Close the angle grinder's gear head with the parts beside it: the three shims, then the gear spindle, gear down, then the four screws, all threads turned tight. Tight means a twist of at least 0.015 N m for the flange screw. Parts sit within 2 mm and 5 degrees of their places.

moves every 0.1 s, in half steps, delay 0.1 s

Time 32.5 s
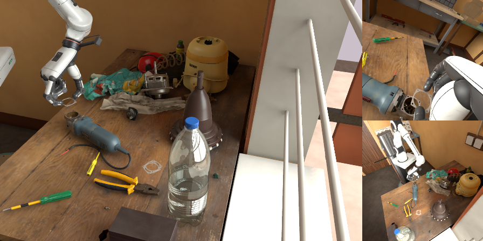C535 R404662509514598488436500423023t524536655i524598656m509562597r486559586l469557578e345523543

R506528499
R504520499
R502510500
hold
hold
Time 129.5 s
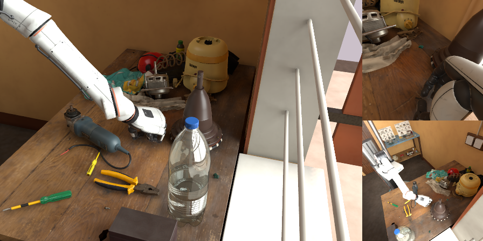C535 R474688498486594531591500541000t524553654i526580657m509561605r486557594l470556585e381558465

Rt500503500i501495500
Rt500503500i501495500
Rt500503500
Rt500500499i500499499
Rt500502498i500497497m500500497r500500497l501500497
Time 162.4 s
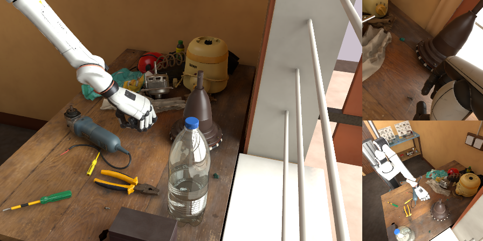C535 R466682500500600509600500498005t524547655i525586657m509561605r486557594l469555584e368539480

R500492500496500501500
R500490500496500501500
R498490500496500501500
R498488500494500501500
R498486500492500500500
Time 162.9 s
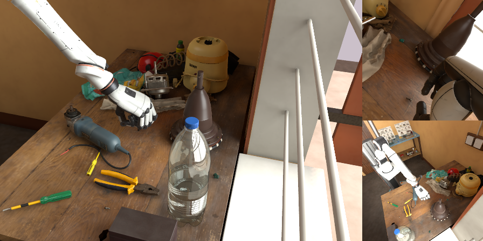C535 R466679500500600506600500498005t524547655i525586657m509561605r486557594l469555584e367538481

R500482500489500502500
R498478500489500504500
R498470501489500504500
R496462501486500505500
R496462501490498506500
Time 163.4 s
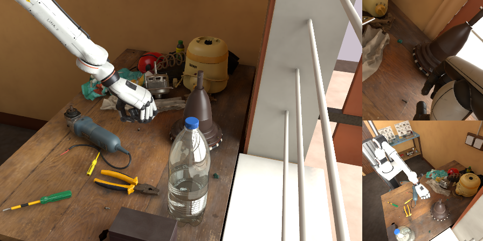C535 R467673499499600497600501498005t524547655i525586657m509561605r486557594l469555584e363535483

R496470499499498506500
R499478496503498507500
R499480496506498508500
R499484496509498506500
R499484496509498504500
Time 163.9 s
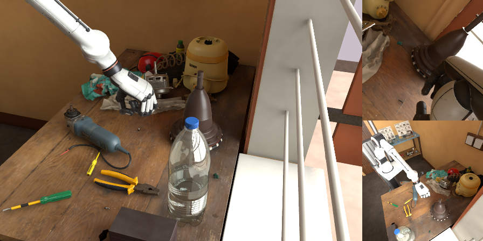C535 R466667499493600499600507500005t524547655i525586657m509561605r486557594l469555584e361532481

R499486494511498507500
R499488494513496507500
R499494494515496506500
R499494494515498506500
R499500494518498504500
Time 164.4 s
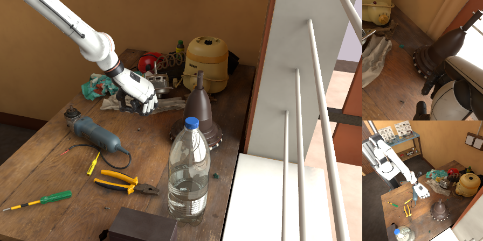C535 R466664498488599510599512503005t524547655i525586657m509561605r486557594l469555584e362532477

R499506494518496500500
R497514493517496498500
R497516493517498498500
R496524493515498495500
R497528493515500495500
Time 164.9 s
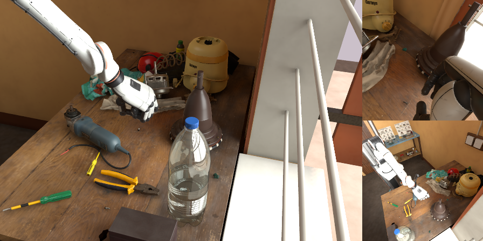C535 R466668498488596525599510509005t524547655i525586657m509561605r486557594l469555584e365535472

R497534493514500493500
R497538495510500492500
R495540497508502492500
R494540499506502491500
R497532497504502493500
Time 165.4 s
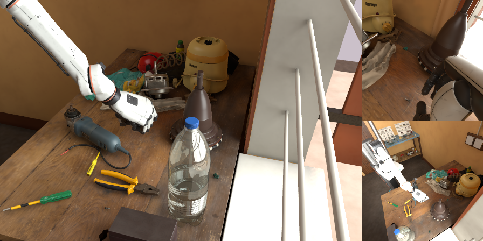C535 R466679497495594533600503509005t524547655i525586657m509561605r486557594l469555584e370541469

R497524497503502495500
R498512500
hold
hold
hold
R500504516500504500500
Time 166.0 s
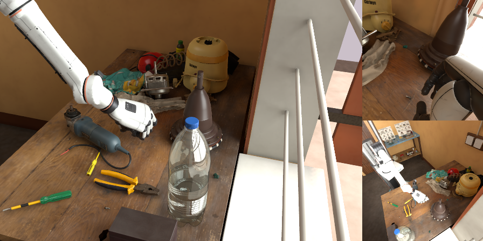C535 R466682497497594534600500508005t524547655i525586657m509561605r486557594l469555584e372543469

R501512533500506500500
R501520533498506500500
R501520521
R500512510500502498500
hold
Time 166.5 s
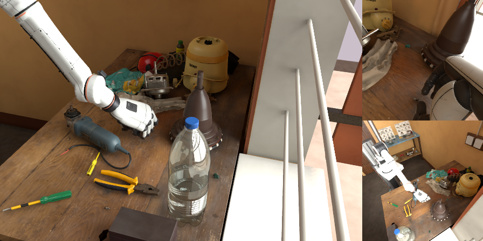C535 R467687503498594534600501504005t524547655i525586657m509561605r486557594l469555584e374545473

hold
hold
R498500500
R498502500
R498502500
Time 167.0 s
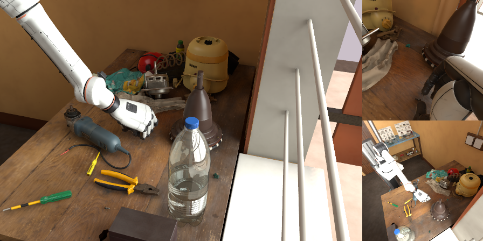C535 R467687503499594534600500504005t524547655i525586657m509561605r486557594l469555584e374546473

R498502500
R498504500
R498504500
R498504500
R498504500
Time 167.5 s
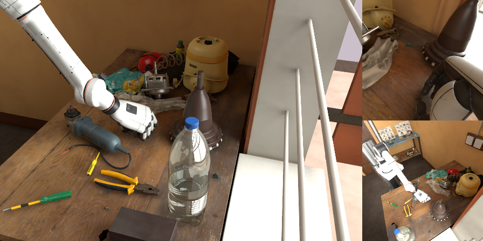C535 R467688503499594534600500504005t524547655i525586657m509561605r486557594l469555584e375546473

R498498500
hold
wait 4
Rt500501500i500498500
Rt500505500i500495500
hold
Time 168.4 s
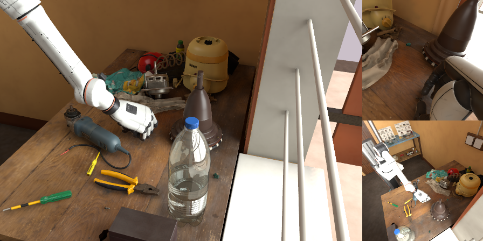C535 R467688503499594534600500504002t524549655i525584657m509561605r486557594l469555584e375546473

Rt500504500i500495500
Rt500503500i500495500
Rt500503500i501495500
Rt500503500i501494500
Rt500504500
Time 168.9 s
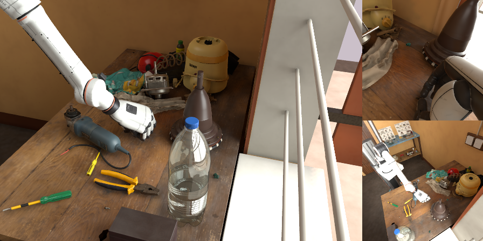C535 R467688503499594534600500504000t524555655i526577657m509561605r486557594l469555584e375546473

Rt500499500i500499500
R499500498t500502498i500498498m500501499r500500499
Rt501503497i501496497m500500496r500500496l501501497
R498500500m500500495l501501496
Rt500503499i500497499m500500495r500500496l501501496
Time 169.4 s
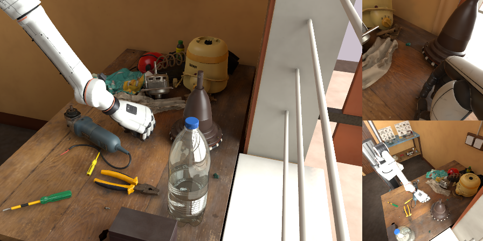C535 R467688503499594534600500504000t524555654i527576657m509562601r486557590l470556581e375546473

Rt500502499i500498499m500500497r500500497
Rt500501500i500499500m500500501r500500499l501500500
Rt500499500i500501500m500500503r500500502l500500502
hold
Rt500498500i500502500
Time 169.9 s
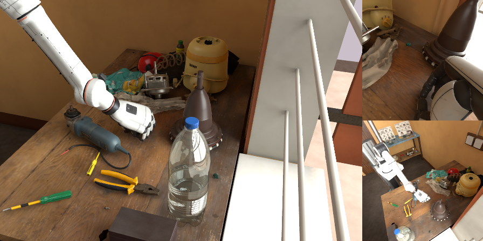C535 R467688503499594534600500504000t524555654i526577657m509562601r486557590l470556581e375546473

Rt500497500i500503500
Rt500494500i499505500
Rt500492501i499507500m500500502r500500502l500499502
Rt500492501i499506500m500500503r500500503l500500502
Ri499505500l501500502
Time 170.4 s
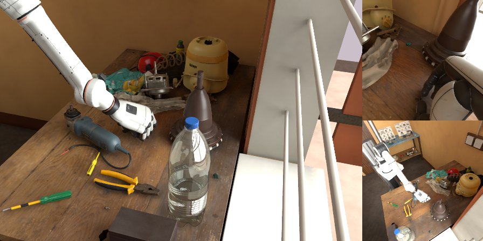C535 R467688503499594534600500504005t524547654i526584657m509562604r486557592l469556583e375546473

Rt500496501i499501500
Rm499500501
Ri500499500r500500501l500500501
Rt500502500
R498498500t500505499i500497499m500500498r500501498l500500499
Rm500500495r500500496l501500496
R500496498t500504499r500500496
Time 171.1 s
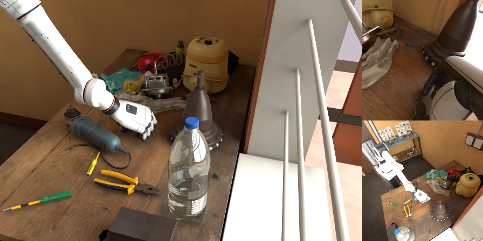C535 R467688503499594534600500504004t524547654i525584656m509562604r486557592l470556584e375546473

R500498498t500500501i500502501m500500503r500500502l500500502
Rm500500503r500500503l500500503
R498500500m500500503
Rm500500502r500500501
hold
Ri499500500
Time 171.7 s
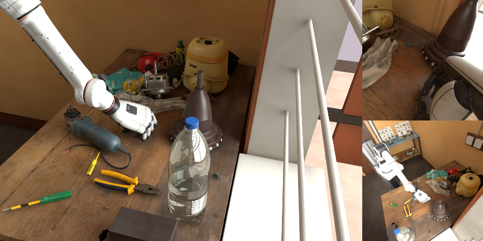C535 R467688503499594534600500504003t524548654i525585657m509561606r486557594l470556584e375546473

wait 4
R498500500
hold
Ri500501500
hold
Rt500499501
hold
Ri499500500
Rt500504500i500496500
hold
Rt500504500i501495500
Rt500503500i501495500
R498500500i500495500
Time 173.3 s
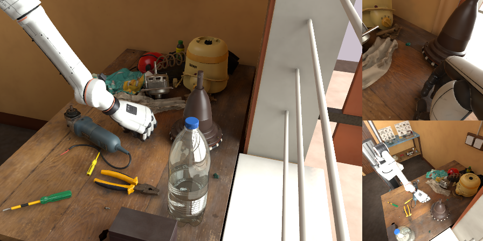C535 R467688503499594534600500504000t525553654i526580657m509561606r486557594l470556584e375546473

Rt499503500i500495500
Rt499503500i500495500
Rt499503500
Rt500500499i500499499m500501500
Rt500502498i500497498m500501497r500501497l500500498
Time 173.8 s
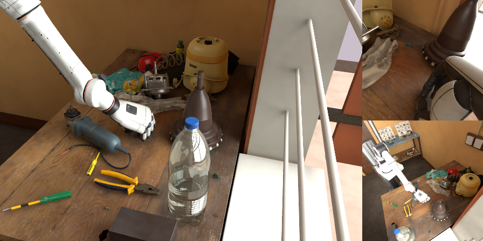C535 R467688503499594534600500504000t525555654i526576657m509561605r486557594l470556584e375546473

Rm500499495r500500496l501500496
Rt500503499m500500495r500500496l501501496
Rm500500495r500500496l501501496
Rm500500495r500500496l501501497
Rm500500496r499501496l500501497
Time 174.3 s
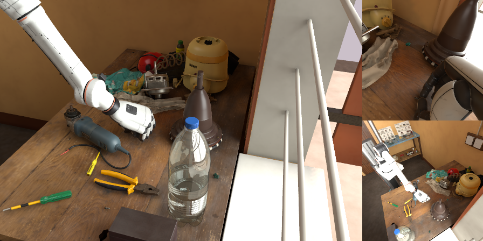C535 R467688503499594534600500504000t525555654i526576656m509562598r486557587l470557578e375546473

R498486500m500500496r499501496l500501497
R500452500
R500414498500500500500t500502499i500498499m500501497r500502498l500501498
R500390498m500501499
R500380500t500503499i500497499l501500500
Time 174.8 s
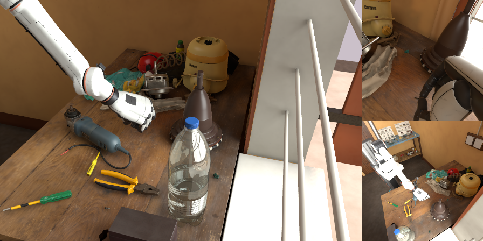C535 R467673503499594534600499503000t525555654i526576657m510563593r486559583l469559575e367537473

R498378500i501497498
R498378500m500500499r500501499
R500378498l500500499
R498376500500500502500
R495378497498504501500
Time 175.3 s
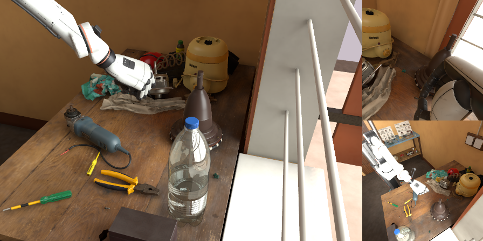C535 R467640503500594534600499503000t524555654i527576656m510563592r486560582l469558574e350523472

R490390498495508503500
R484428496493514504500
R482460496491518502500
R482478498489518502500
R482482498489518504500
